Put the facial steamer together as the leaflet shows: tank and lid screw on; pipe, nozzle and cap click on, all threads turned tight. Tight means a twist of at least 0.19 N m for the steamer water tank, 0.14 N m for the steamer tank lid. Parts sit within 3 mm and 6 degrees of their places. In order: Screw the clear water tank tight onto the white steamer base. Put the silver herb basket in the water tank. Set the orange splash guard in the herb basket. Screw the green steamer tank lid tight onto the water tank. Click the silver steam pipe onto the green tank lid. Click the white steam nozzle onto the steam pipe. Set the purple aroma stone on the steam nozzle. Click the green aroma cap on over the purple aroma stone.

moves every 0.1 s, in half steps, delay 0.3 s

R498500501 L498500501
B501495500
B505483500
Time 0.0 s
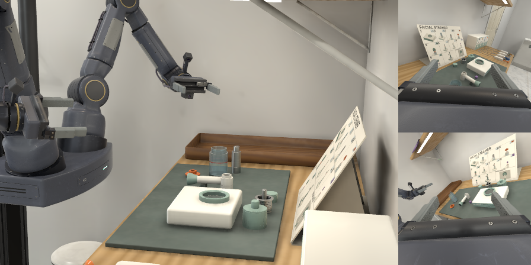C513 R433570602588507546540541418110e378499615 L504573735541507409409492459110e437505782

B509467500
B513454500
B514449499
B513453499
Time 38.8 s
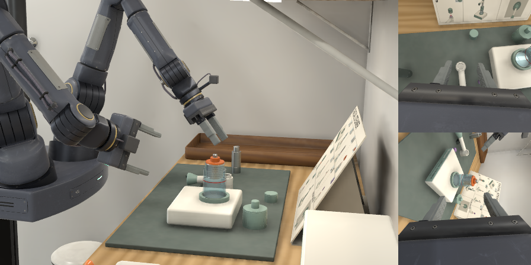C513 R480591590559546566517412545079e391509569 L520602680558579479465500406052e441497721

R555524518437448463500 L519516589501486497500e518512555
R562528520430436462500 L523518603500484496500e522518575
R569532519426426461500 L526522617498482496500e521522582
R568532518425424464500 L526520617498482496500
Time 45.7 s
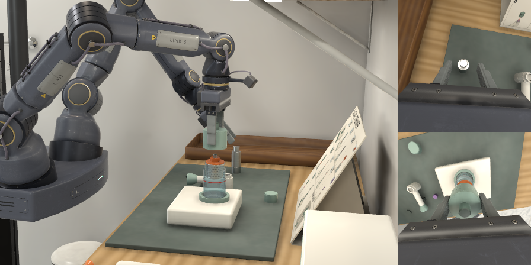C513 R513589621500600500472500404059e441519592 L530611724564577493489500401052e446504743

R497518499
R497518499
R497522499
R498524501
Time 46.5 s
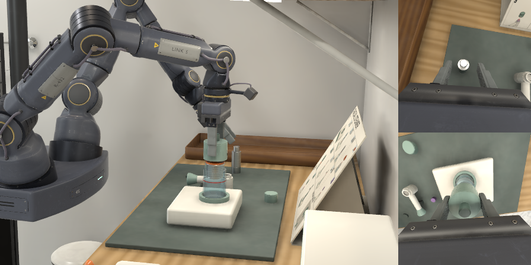C513 R513596621500600500472500404059e443521591 L530611724564577493489500401052e446504743

R498512501
R497512499
hold
hold
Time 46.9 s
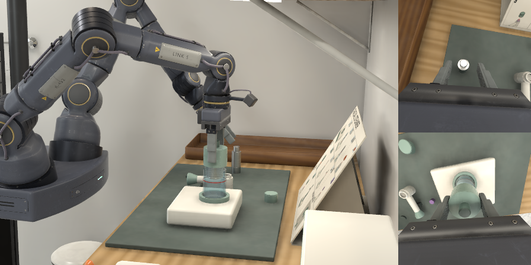C513 R513600621500600500472500404059e444522591 L530611724564576493489500401052e446504743

R498502501502544499500
R498500501502590499500
R498500501500612500500
R498500501500616500500
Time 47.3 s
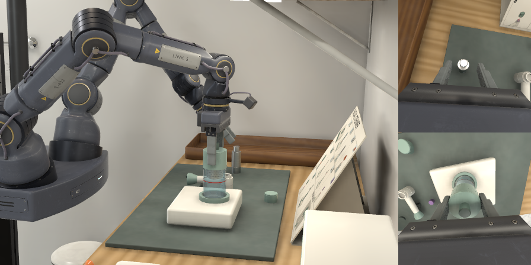C513 R513601621500600500470500405059e444522591 L530611724564576493489500401052e446504743

R498500501500616500500
R498500501500616500500
R500500500500614500500
R500500500500614500500
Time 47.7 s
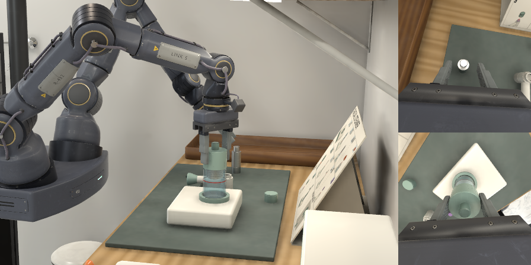C513 R513601621500600500412500453059e443518596 L530611724564576493489500401052e446504743

R500500500500616500500
R500500500500614500500
R500500500500612500500
R500500500498614501500
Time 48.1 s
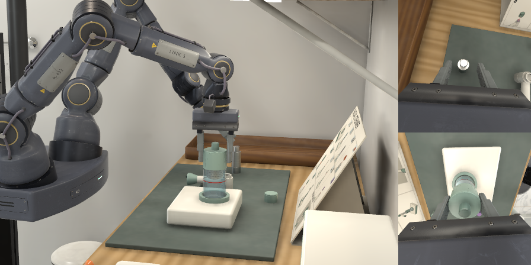C513 R513601621500600500406500533059e442516601 L530611724564576493489500401052e446504743

R500500500498614501500
R500500500500616500500
R500500500500612500500
R502500499500616500500
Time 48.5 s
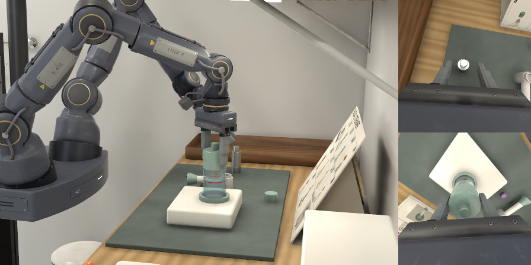C513 R513602621500600500459500591059e441514607 L530611724564576493489500401052e446504743

R502500499500614500500
R502500499499612498500
R502500499499614498500
R502500499500614500500
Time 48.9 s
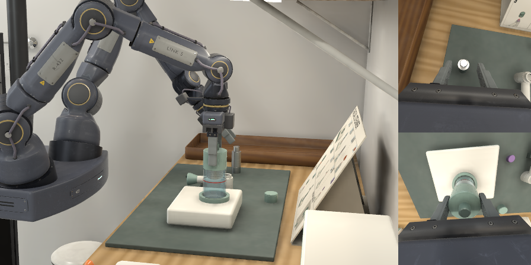C513 R513602621500600500528500596059e441513612 L530611724564576493489500401052e446504743

R500500500500614500500
R499500498500616500500
R499500498498614501500
R499502498498614501500
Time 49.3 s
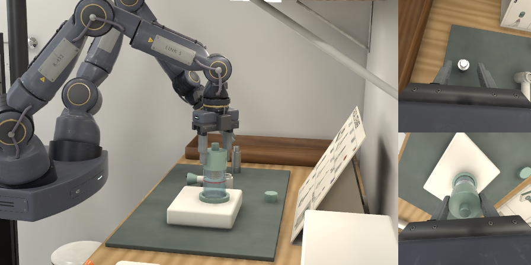C513 R513602621500600500593500538059e441512620 L530611724564576493489500401052e446504743

R499502498500614500500
R499502498500612500500
R499502498500614500500
R497502499500608500500
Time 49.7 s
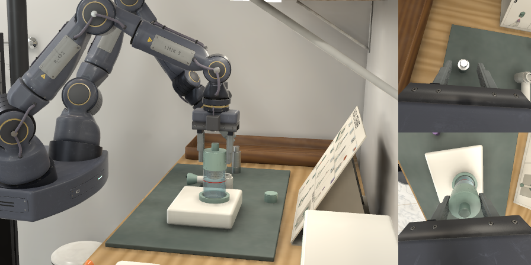C513 R513602621500600500591500458059e441513627 L530611724564576493489500401052e446504743

R497500499500570500500
R497500499500530500500
hold
hold
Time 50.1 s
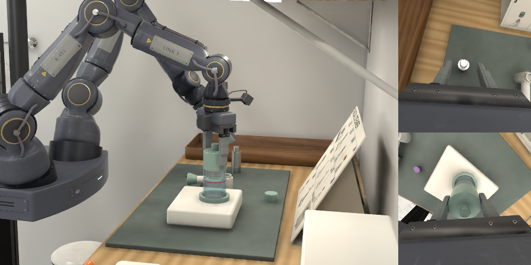C513 R513602621500600500537500407059e441514633 L530611724564577493489500401052e446504743

R497500499500498500515
hold
hold
hold
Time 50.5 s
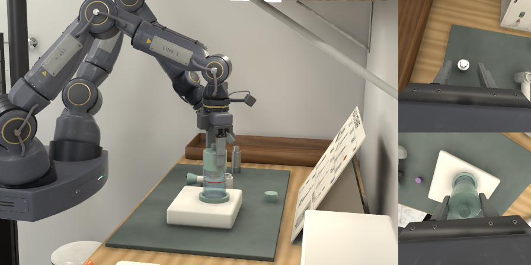C513 R513602621500600500532500405059e441514634 L530611724564577493489500401052e446504743

hold
hold
R497498499500494500500
R497498499500458500500
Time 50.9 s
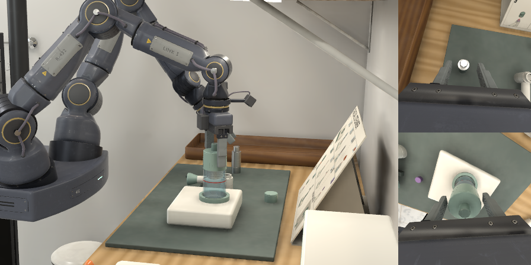C513 R513602621500600500532500405074e441514634 L530611724564577493489500401052e446504743

R497498499500416500500
R499498498500394500500
R499498498500392500500
R497498499500392500500
R497498499500390500500
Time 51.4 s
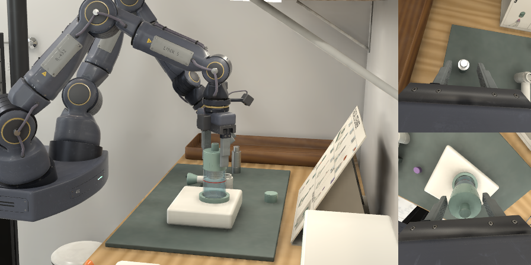C513 R513602621500600500566500425074e441513629 L530611724564577493489500401052e446504743

R497500499500388500500
R497498499502390499500
R497498499502388499500
R497498499500392500500
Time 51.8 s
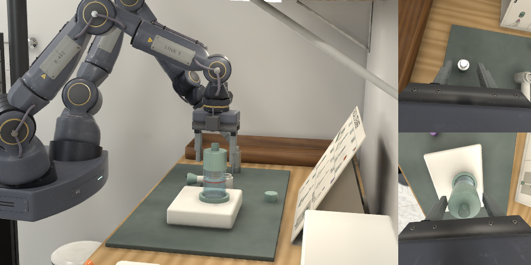C513 R513602621500600499600500493074e441512622 L530611724564576493489500401052e446504743

R497498499500392500500
R498498501500390500500
R497500499500390500500
R497500499500392500500
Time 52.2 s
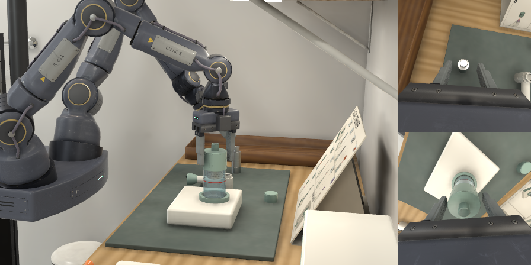C513 R513602621500600500575500566074e441512615 L530611724564577493489500401052e446504743

R497498499500390500500
R497498499500390500500
R497498499500390500500
R497498499500390500500
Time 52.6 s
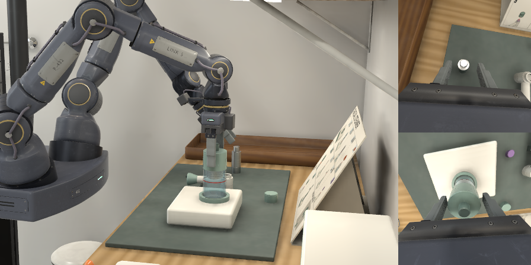C513 R513602621500600500507500600074e441514609 L530611724564577493489500401052e446504743

R497498499500390500500
R500498500500398500500
R498500501500432500500
R498500501500472500500
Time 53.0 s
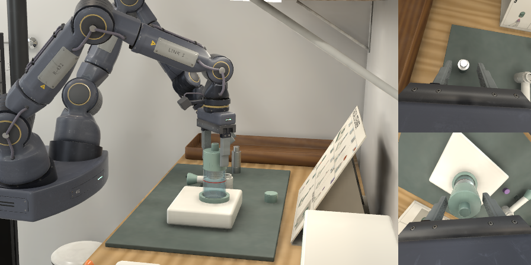C513 R513602621500600500435500576074e442515603 L530611724564577493489500401052e446504743

hold
R497498499
R497498499500500500482
hold
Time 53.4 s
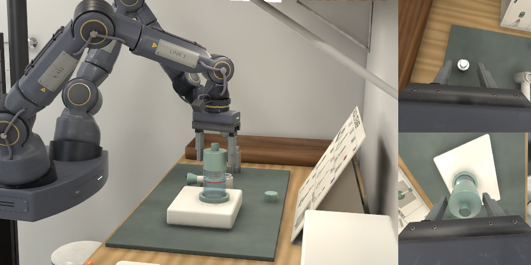C513 R513602621500600500410500544074e442516601 L530611724564577493489500401052e446504743

hold
hold
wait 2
R499498498500508500500
R499500498500544500500
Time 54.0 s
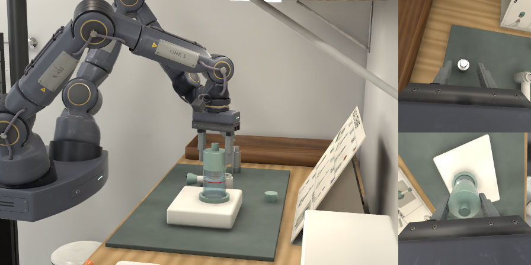C513 R513602621500600500410500544059e442516601 L530611724564576493489500401052e446504743

R499500498500584500500
R499500498500606500500
R499500498499612498500
R497500499499610498500
